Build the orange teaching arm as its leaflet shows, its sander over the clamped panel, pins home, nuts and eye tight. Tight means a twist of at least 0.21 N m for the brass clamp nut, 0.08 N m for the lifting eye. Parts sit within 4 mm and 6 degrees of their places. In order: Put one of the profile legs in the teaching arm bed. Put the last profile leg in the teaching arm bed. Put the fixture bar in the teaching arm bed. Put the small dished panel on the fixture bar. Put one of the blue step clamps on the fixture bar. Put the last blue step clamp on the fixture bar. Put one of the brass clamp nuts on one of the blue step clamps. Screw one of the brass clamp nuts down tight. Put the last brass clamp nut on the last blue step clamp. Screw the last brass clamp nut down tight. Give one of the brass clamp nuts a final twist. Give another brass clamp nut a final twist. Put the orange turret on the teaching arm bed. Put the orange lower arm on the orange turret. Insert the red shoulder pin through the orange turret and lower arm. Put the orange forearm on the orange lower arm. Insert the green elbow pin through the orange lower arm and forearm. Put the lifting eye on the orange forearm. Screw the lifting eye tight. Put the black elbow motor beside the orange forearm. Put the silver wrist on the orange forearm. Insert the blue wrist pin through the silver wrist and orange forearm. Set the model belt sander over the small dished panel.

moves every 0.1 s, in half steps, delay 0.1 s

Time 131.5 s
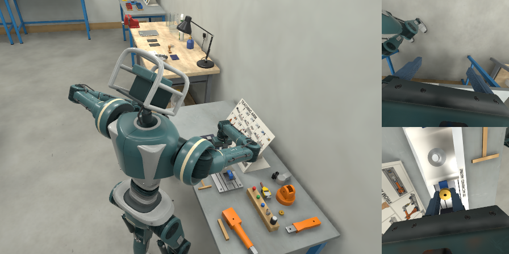C538 R555778533500600500402499480025e574703463 L433764551500600500484500599110e364683536

R500502494496616501500e497508500
R500502494497616503500
R499502496499616501500
R497502494499616501500
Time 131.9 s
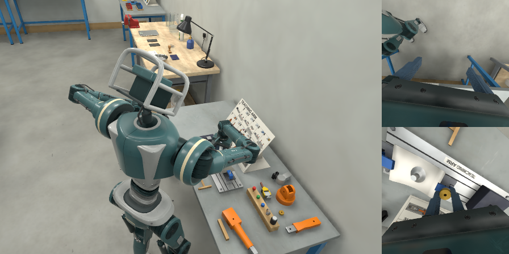C538 R556778533500600499419500559025e574704462 L433764551500600500484500599110e364683536

R497502494499616501500e499508499
R496502496499616501500
R497502497499616501500
R497502497499616501500
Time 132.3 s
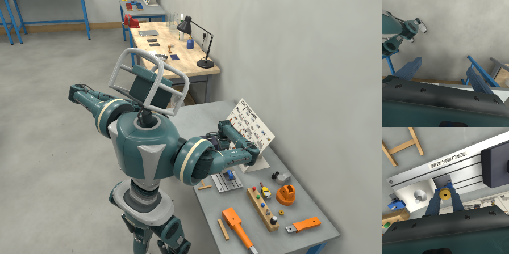C538 R556778532500600499489501599025e574706462 L433764551500600500484500599110e364683536

R497502497499616501500e496512498
R497502497499616501500
R496502498499610501500
R497502500499570501500
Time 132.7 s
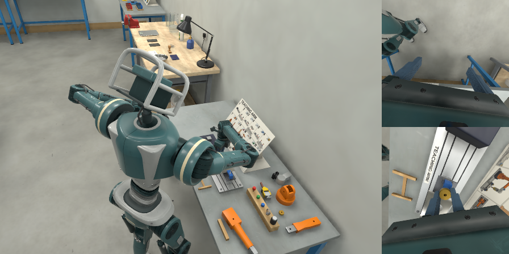C538 R556779532500600499573501568025e572710461 L433764551500600500484500599110e364683536

hold
hold
hold
R497502500499500501514
R497502500499500501512
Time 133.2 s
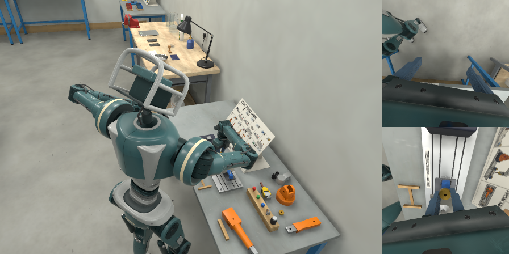C538 R556779532500600499581501559025e572711461 L433764551500600500484500599110e364683536

hold
hold
R500500500501474501500
R501500501501430501500e506486503
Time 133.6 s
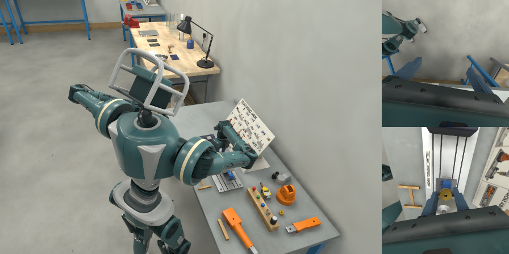C538 R555779532499600498581502559037e572711461 L433764551500600500484500599110e364683536

R501500501500398500500
R501498501500386500500
R499500499501384501500
R500498500501384501500e506484503
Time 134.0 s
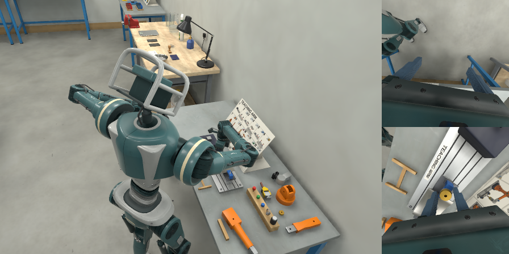C538 R555779532499600498530502595037e573709462 L433764551500600500484500599110e364683536

R500500500500384500500
R500500500500384500500
R500500500500384500500
R500500500501384501500e504486504
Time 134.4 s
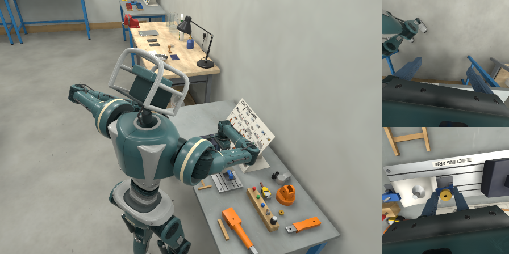C538 R555779532499600498450501586037e573706462 L433764551500600500484500599110e364683536

R500500500501384501500
R500500500500384500500
R500500500500384500500
R500500500500384500500e501488504
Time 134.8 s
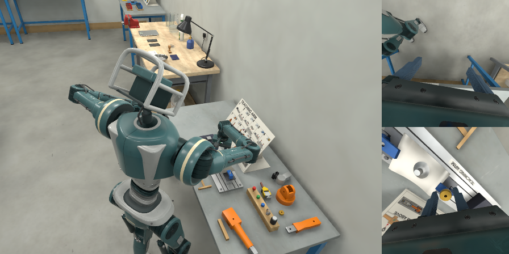C538 R555779532499600499402500520037e574704463 L433764551500600500484500599110e364683536

R500500500500384500500
R500500500501384501500
R500500500500384500500
R500500500500386500500e501488504
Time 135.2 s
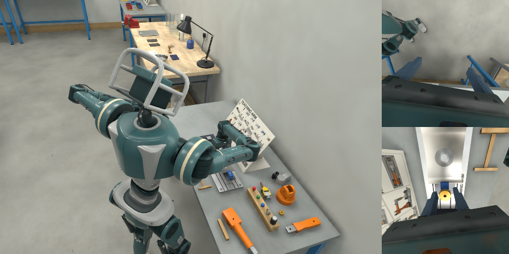C538 R555779532499600499420498440037e574702463 L433764551500600500484500599110e364683536

R499500501500384500500
R500500500501384501500
R500500500501384501500
R501500499500384500500e501488501
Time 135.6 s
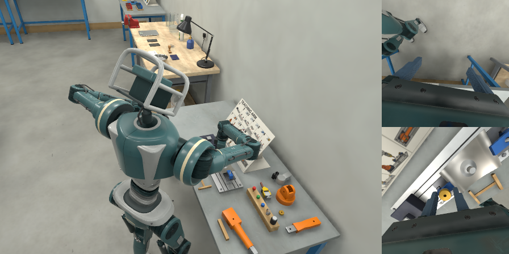C538 R555779532499600499500499400037e575700464 L433764551500600500484500599110e364683536

R500500500500408500500
R500500500500452500500
hold
R500500500
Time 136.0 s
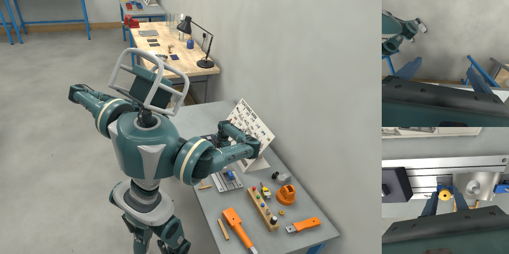C538 R555779532499600498550499413037e575699464 L433764551500600500484500599110e364683536

R500500500500500500463
hold
hold
hold
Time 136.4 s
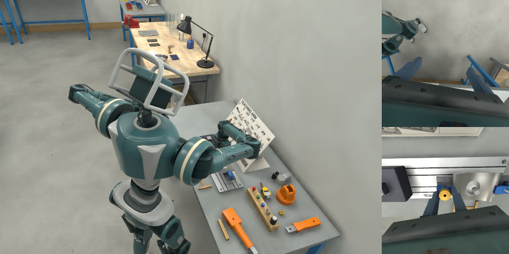C538 R555779532499600498550499414027e575699464 L433764551500600500484500599110e364683536

hold
hold
R501500499500524500500
R501500499500566500500
R501500499499596499500
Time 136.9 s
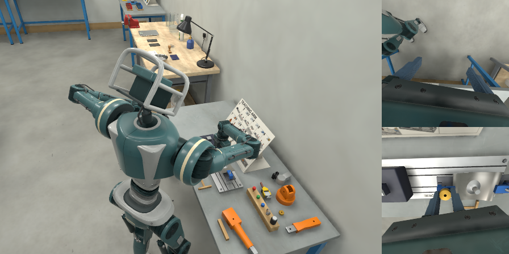C538 R555779532499600499545499411026e575699464 L433764551500600500484500599110e364683536

R501500499499608499500e500502497
R501500499499610499500
R500500497499608501500
R500500497499608501500
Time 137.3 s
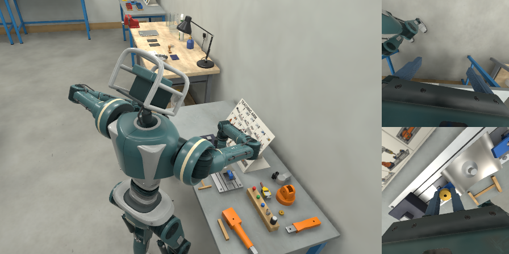C538 R555779532499600499475499403025e574700464 L433764551500600500484500599110e364683536

R500500497497608500500e499504499
R500500497497610500500
R500500497497610500500
R500500497497608500500
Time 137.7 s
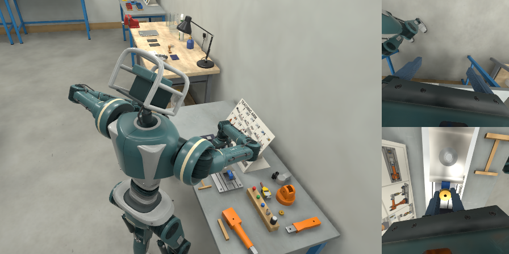C538 R555779533499600499414499448025e574702463 L433764551500600500484500599110e364683536

R500500497497608500500e499506499
R500500497497608500500
R499500496497608500500
R499500496499608499500e499506496
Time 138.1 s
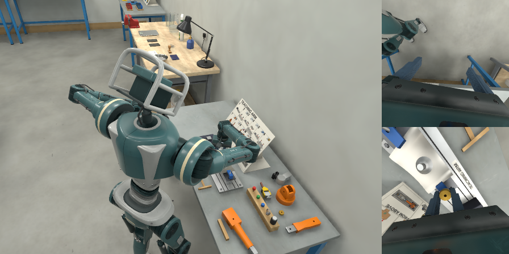C538 R555779533499600499403500523025e574704463 L433764551500600500484500599110e364683536

R499500496499608499500
R499500496497608500500
R499500496499608501500
R499500496497608500500e499508499
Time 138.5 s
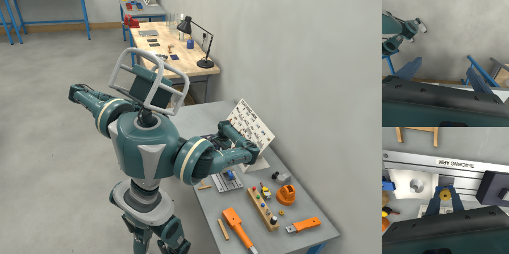C538 R555779532499600499447501585025e574706462 L433764551500600500484500599110e364683536

R497500497497608500500
R499500499497608500500
R499500499497608500500e494510497
R499500499499608501500
